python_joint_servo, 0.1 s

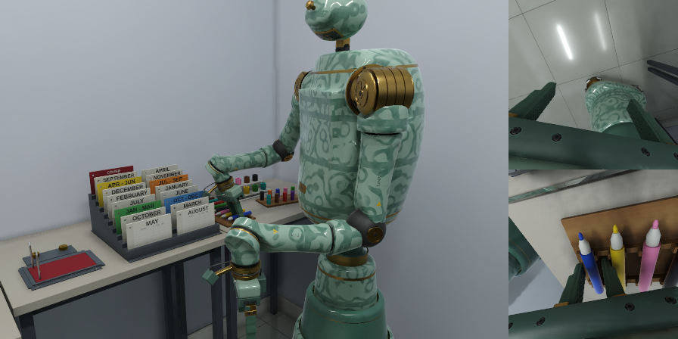R joints 9 40 -23 101 98 -137 46, 291 -334 824, -34 -3 -94, 50 -85 -16, 26. L joints 2 -1 2 98 39 -119 38, 355 247 775, 0 0 -100, 0 -100 0, 110. Torso joints 413. Base. Camera 474 1032 1321, -17 -96 -23, -98 18 -1
right.servo_j([0.160, 0.694, -0.408, 1.759, 1.705, -2.398, 0.803])
right.gripper.move(0.026)
left.servo_j([0.042, -0.017, 0.034, 1.708, 0.685, -2.072, 0.665])
left.gripper.move(0.110)
torso.move(0.413)
base.move(0.000, 0.000, 0.000)

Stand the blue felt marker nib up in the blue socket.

right.servo_j([0.161, 0.693, -0.408, 1.757, 1.703, -2.397, 0.800])
right.gripper.move(0.000)
